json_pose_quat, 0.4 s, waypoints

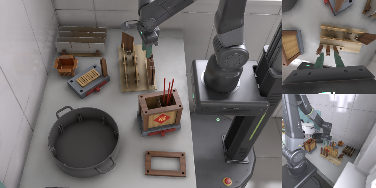R 378 -47 984, 1 0 -100, 34 -94 0, 33. Camera 393 872 1893, 0 -61 -79, -100 -2 1
{"arm": {"position": [0.378, -0.047, 0.984], "rotation": [0.001, -0.985, -0.171, -0.003], "gripper": 0.033}}

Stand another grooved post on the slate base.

{"arm": {"position": [0.356, -0.048, 0.965], "rotation": [0.002, -0.990, -0.144, 0.000]}}
